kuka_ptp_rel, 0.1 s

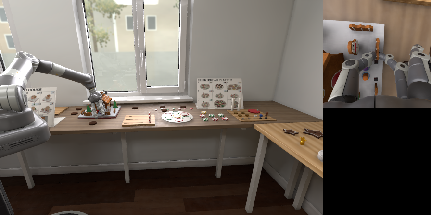R joints -71 68 -57 80 18 67 133, 621 317 51, 19 -31 -93, -71 -69 9, 2, tips 0 -13 176, 30 102 174, 0 12 178, -30 98 175. Torso joints 765. Base. Camera 15 -875 505, 70 64 -32, 67 -74 -1

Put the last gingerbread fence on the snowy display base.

GRIP(1.8)
SET_thumb({thumb_x 0.0, thumb_y -3.0, thumb_z 1.0})
SET_middle({middle_x 0.0, middle_y 4.0, middle_z 1.0})
